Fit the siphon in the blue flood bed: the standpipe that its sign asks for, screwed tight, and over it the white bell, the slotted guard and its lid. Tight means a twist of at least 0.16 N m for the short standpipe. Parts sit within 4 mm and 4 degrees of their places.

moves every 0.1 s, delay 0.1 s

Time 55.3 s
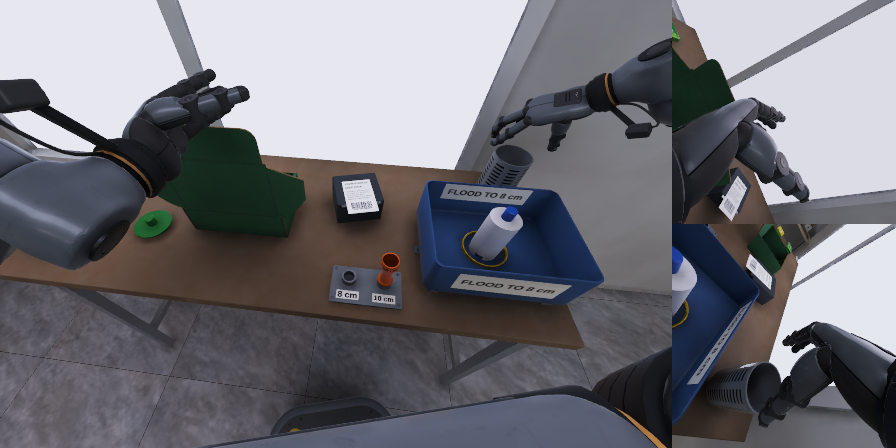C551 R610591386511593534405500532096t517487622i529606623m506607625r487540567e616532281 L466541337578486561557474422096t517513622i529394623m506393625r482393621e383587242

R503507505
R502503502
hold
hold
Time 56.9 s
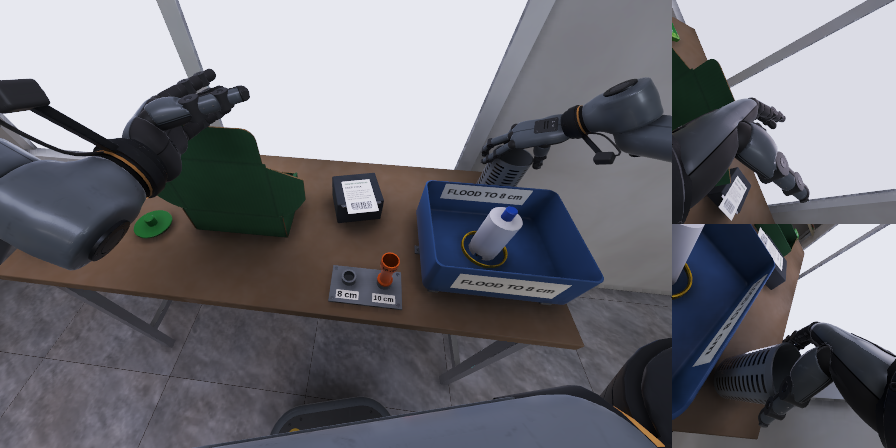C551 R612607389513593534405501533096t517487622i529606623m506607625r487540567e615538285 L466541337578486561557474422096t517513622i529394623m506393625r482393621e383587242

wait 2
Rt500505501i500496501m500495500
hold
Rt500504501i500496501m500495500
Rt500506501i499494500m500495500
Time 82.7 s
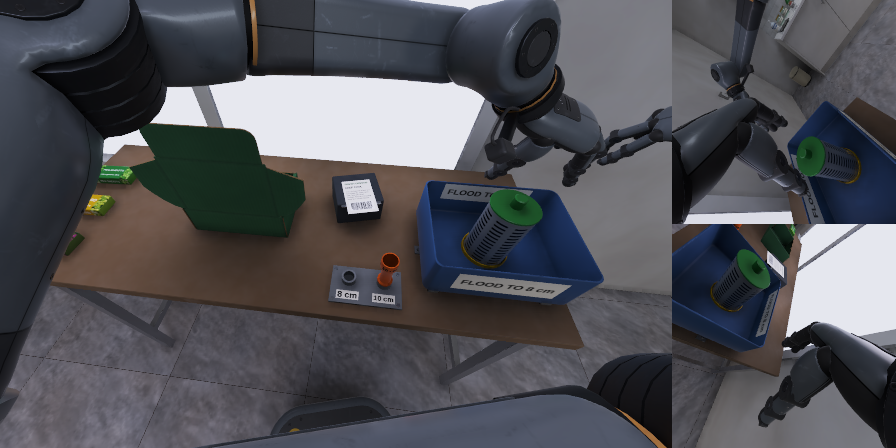C551 R646579353522594527411508544096t517487622i529603624m506607625r487540567e624529254 L575568328518594529402514517089t516507624i528403626m506400625r487460566e458516299

hold
hold
hold
hold
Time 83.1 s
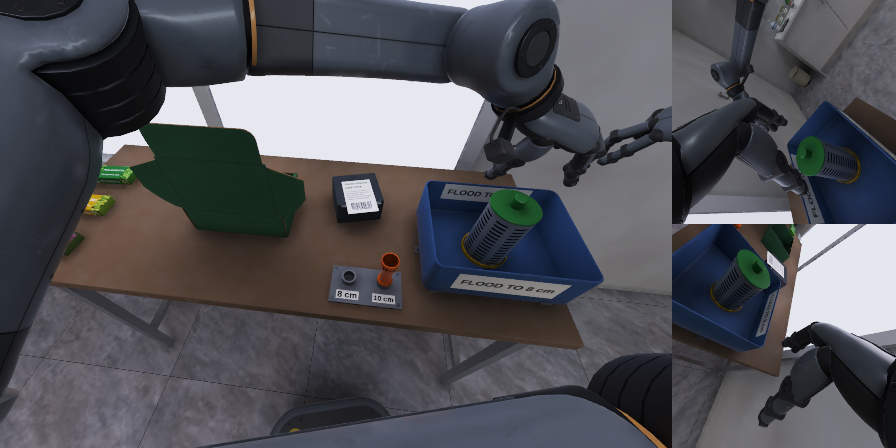C551 R646580353522594527411508544096t517487622i529603624m506607625r487540567e624529254 L575568328518594529402514517089t516507624i528402626m506400625r487460566e458516299

hold
hold
hold
hold
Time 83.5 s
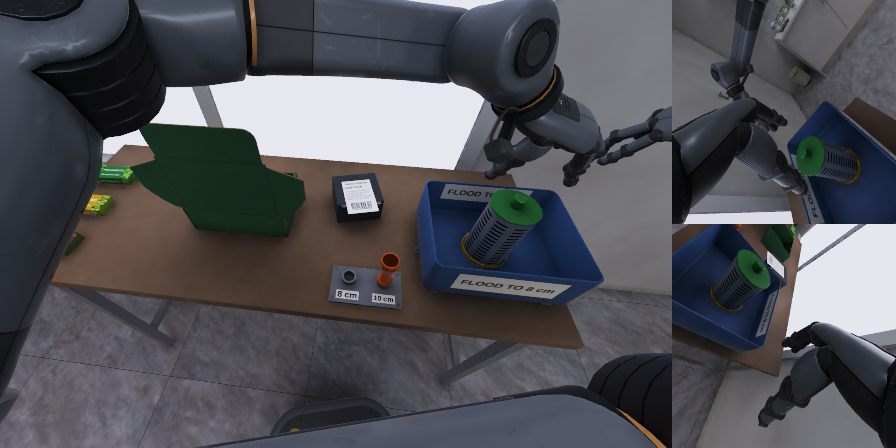C551 R646579353522594527411508544096t517487622i529603624m506607625r487540567e624529254 L575568328518594529402514517089t516507624i528402626m506400625r487460566e458516299

done
